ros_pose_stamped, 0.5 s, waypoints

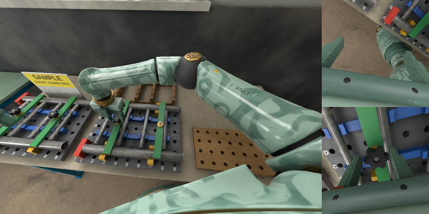R 456 108 110, 0 1 -100, -35 -94 -1, 52. L 348 332 326, 0 -1 -100, 0 -100 1, 110. Base. Head -15 51. Camera 141 -19 524, 61 -16 -77, -26 -97 0
right_pose: {position: {x: 0.4556, y: 0.1082, z: 0.1103}, orientation: {x: -0.984, y: 0.179, z: 0.003, w: 0.004}}
right_gripper: {position: 0.0518}
left_pose: {position: {x: 0.3476, y: 0.3324, z: 0.3265}, orientation: {x: 1.000, y: 0.001, z: -0.002, w: 0.004}}
left_gripper: {position: 0.1100}
base: {forward: 0.0000, left: 0.0000, turn_left: 0.000}
head: {pan: -0.261, tilt: 0.883}

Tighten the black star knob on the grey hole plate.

right_pose: {position: {x: 0.4562, y: 0.1080, z: 0.1095}, orientation: {x: -0.945, y: -0.328, z: -0.002, w: 0.003}}
left_pose: {position: {x: 0.3477, y: 0.3323, z: 0.3265}, orientation: {x: 1.000, y: 0.001, z: -0.002, w: 0.004}}
